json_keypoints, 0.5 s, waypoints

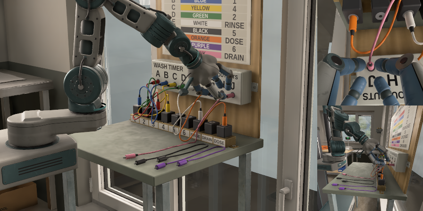R 611 -242 178, 75 1 -66, 49 67 56, 27, tips 0 -24 158, 23 0 158, 0 23 158, -23 0 157. Base. Camera -643 -1367 523, 64 73 -23, 75 -66 -2
{"arm": {"points": [521.1, -242.5, 257.0, 599.9, -257.3, 164.5, 622.8, -225.7, 191.1], "thumb": [0.0, -23.6, 158.0], "index": [23.4, 0.0, 157.7], "middle": [0.0, 22.7, 157.6], "ring": [-22.6, 0.0, 157.3]}, "base": [0.0, 0.0, 0.000]}

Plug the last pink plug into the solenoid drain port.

{"arm": {"points": [477.0, -239.9, 285.9, 519.0, -235.7, 171.0, 559.5, -233.3, 195.8], "thumb": [0.0, -23.5, 158.0], "index": [23.6, 0.0, 158.0], "middle": [0.0, 23.1, 157.7], "ring": [-22.9, 0.0, 157.5]}, "base": [-0.2, 0.0, -0.001]}
